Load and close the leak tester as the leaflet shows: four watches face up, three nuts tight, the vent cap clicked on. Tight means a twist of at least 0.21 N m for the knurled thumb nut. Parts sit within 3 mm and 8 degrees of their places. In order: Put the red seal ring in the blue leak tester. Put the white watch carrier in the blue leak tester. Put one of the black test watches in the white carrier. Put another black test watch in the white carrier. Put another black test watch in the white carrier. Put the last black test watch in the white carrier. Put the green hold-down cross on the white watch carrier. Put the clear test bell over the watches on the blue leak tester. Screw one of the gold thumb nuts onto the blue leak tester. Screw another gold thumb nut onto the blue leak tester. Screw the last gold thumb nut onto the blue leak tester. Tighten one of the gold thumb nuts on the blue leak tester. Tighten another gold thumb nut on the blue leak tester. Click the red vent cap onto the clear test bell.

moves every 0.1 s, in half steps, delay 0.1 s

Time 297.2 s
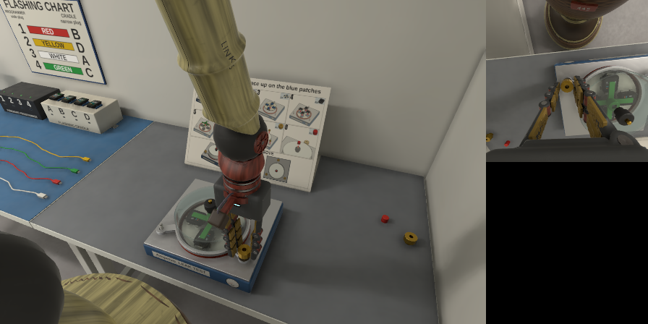C538 R497630347500600499406500534032e470466311

R497496496500380500500
R500496498500380500500
R502496498500380500500
R502498498500380500500
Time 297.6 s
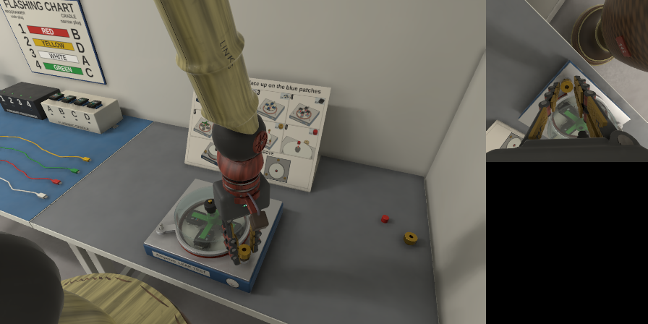C538 R497630346500600499412500453032e470466311

R502498498500380500500
R502498498500380500500
R500498498500380502500
R499498496500382502500
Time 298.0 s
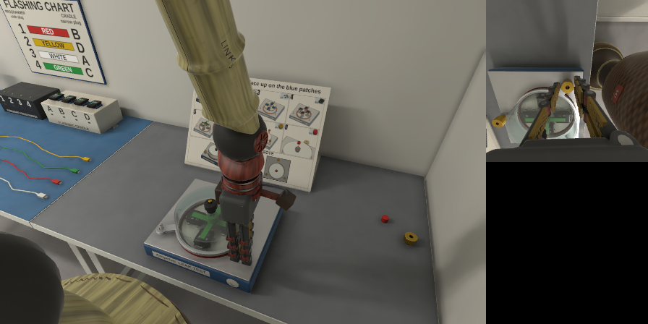C538 R497630347501600499476499403032e470466312

R500496498502382500500
R500496498502388500500
R500496498500426500500
R502498498500470500500
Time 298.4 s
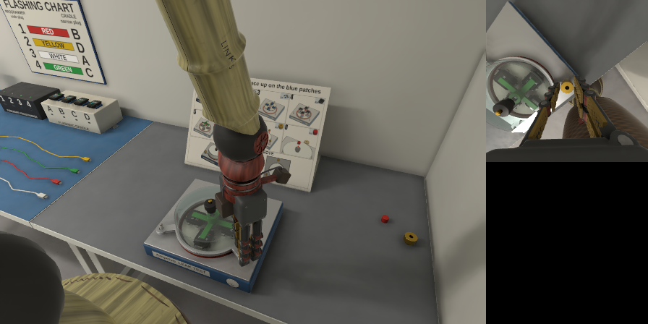C538 R497630347500600500555500416032e470465311

hold
R500498498500500500468
hold
hold
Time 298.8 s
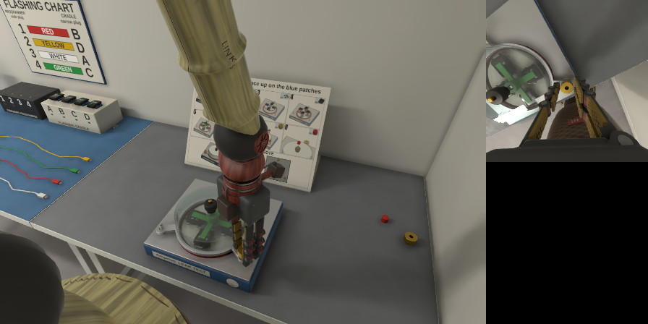C538 R497630347500600500565500424032e470466311

hold
hold
hold
hold
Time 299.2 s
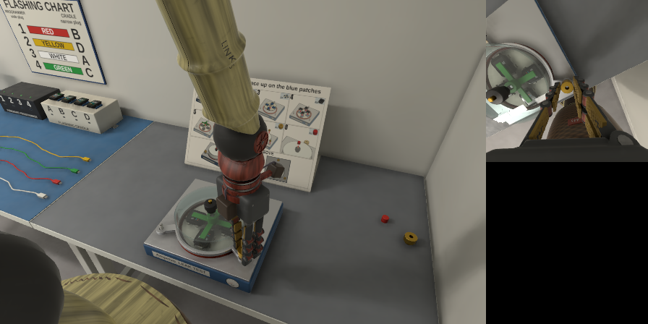C538 R497630347500600500566500424026e470466312

hold
hold
hold
hold
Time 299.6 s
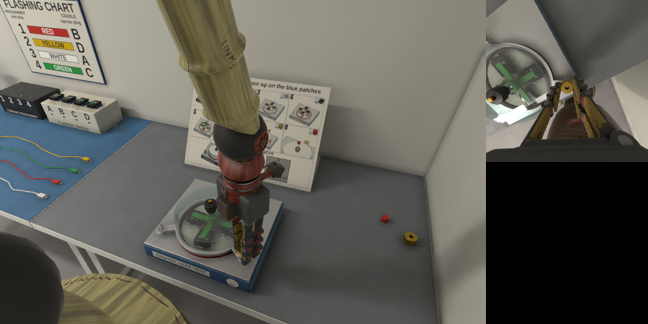C538 R497630347500600500566500424025e470466312

hold
R500498498500546500500
R502498498500594500500
R502498498500618500500
R502498498500620500500
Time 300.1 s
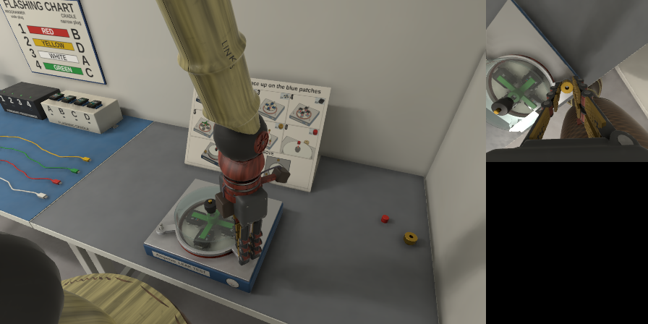C538 R497630346500600500540500408025e470466312

R500498498500620500500
R500498500500620500500
R500498500500618500500
R500498500500620500500
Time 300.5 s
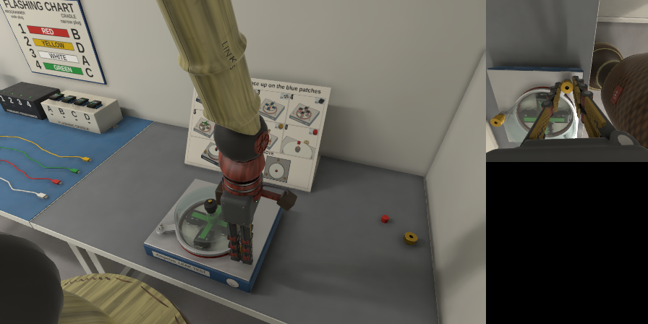C538 R497630346500600499459499409025e470466312

R500496500500620500500
R500496500500620500500
R502496500500620500500
R502496500500620500500
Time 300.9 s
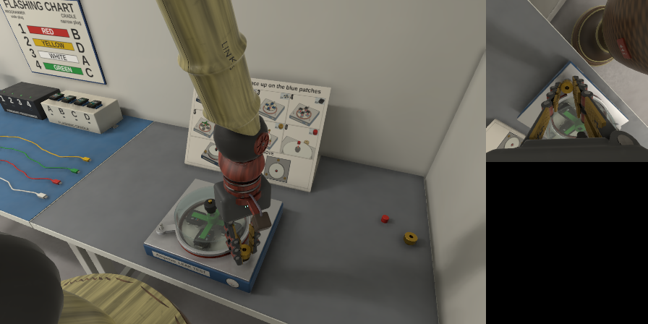C538 R497630346500600499409499460025e470466311

R502498500500620500500
R502498500500620498500
R504496499500620498500
R504496497500620498500
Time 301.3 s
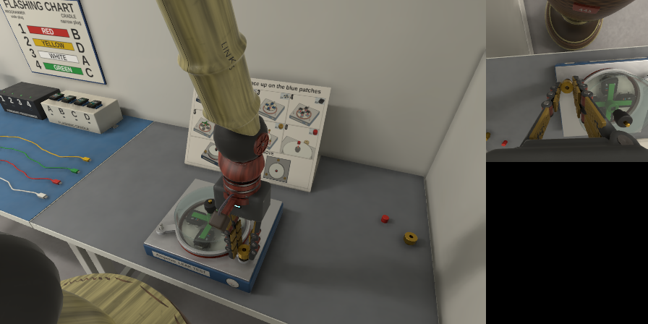C538 R496630346499600499414500550025e470466312

R504496497500620498500
R504496499500620500500
R504496497500620500500
R504496497500620498500
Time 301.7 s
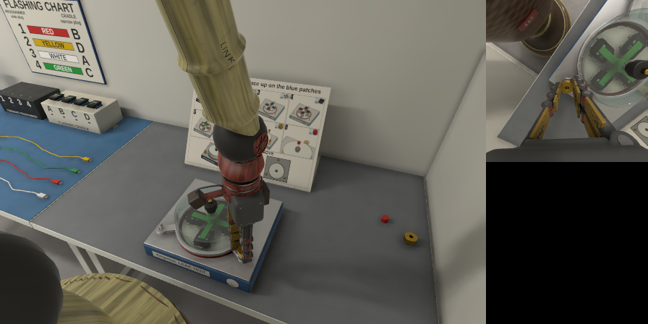C538 R496630346499600500479500598025e470466311

R504496497500620498500
R504496497498620498500
R502496498500620500500
R501496496500620500500
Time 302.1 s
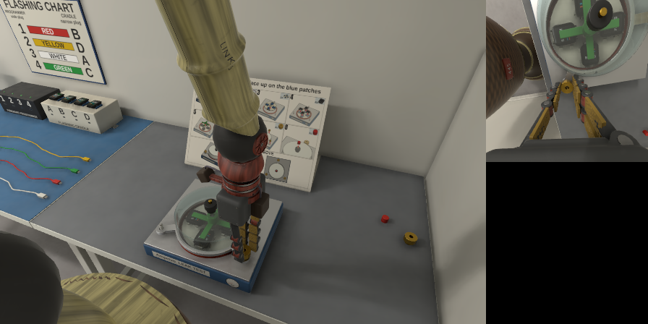C538 R496630347499600501559500581025e470466312

R501496496500620500500
R501496496498620500500
R499496496498620500500
R499496496500612500514
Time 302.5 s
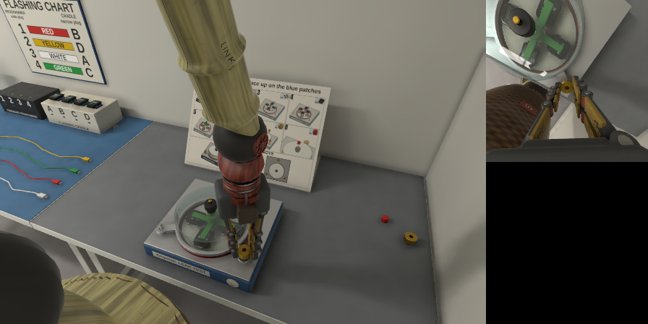C538 R497630347500600501599500510025e470466312

R499496496500574500507
hold
hold
hold
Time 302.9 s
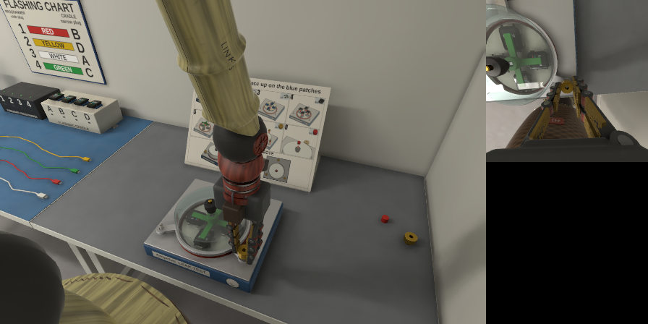C538 R497630347500600501591500458026e470466312

hold
R500498500500492500500
R500498500500454500500
R500498498500410500500
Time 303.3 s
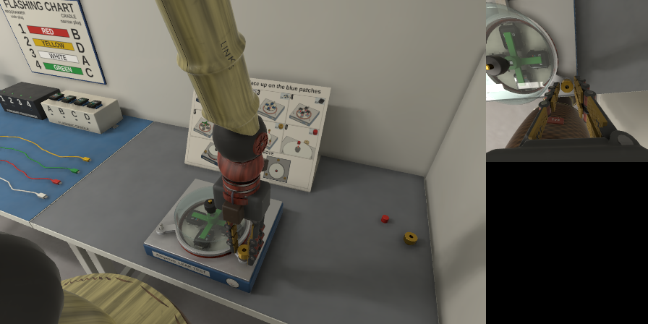C538 R497630346500600500591500459032e470466312

R500496498500386500500
R502496498500380500500
R502496498500380500500
R502498498500380500500
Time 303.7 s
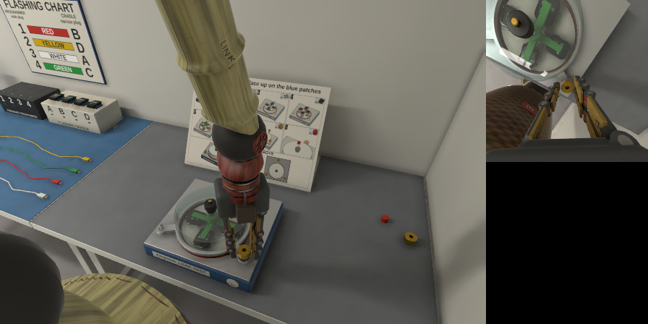C538 R497630347500600500596500528032e470465312

R499498496500380500500
R499498496500380502500
R499498496500380502500
R502498498500382500500
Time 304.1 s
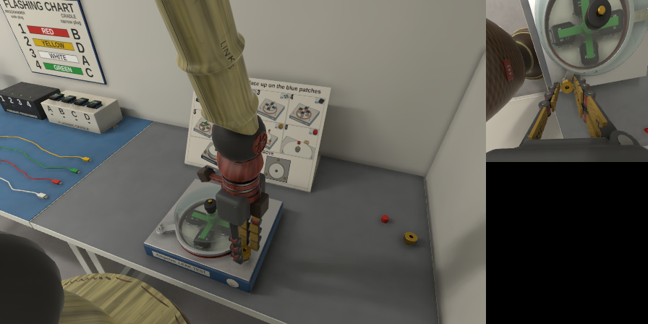C538 R496630346500600500543500590032e470465312

R502496498500380500500
R500496498500380500500
R500498498500380500500
R500498498500380500500
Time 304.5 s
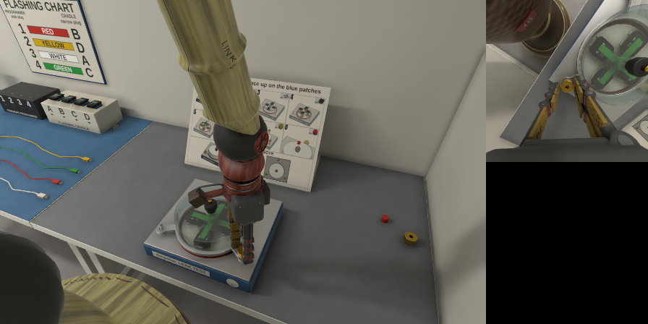C538 R497630346499600499462500592032e470465312

R500498500500380500500
R502498500500380500500
R500498498500380500500
R500496498500380502500
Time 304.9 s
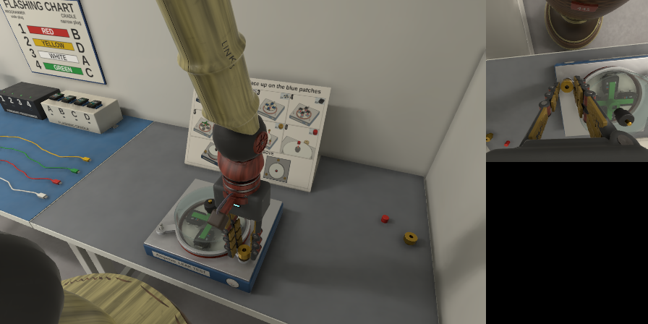C538 R497630346500600499406500534032e470466312

R499496496500380502500
R501496496502380500500
R499496496502380500500
R500496498500380500500
